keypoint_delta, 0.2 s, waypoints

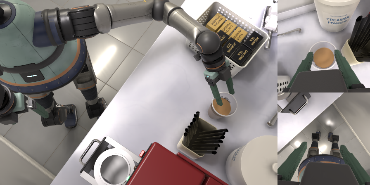R -308 663 160, 0 100 0, -98 0 -20, 80. L 305 801 269, 43 76 -48, -75 0 -66, 51. Camera 1887, 0 94 33, 100 0 0

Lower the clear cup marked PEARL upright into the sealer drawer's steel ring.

R500500500 L508527495505500505494499495
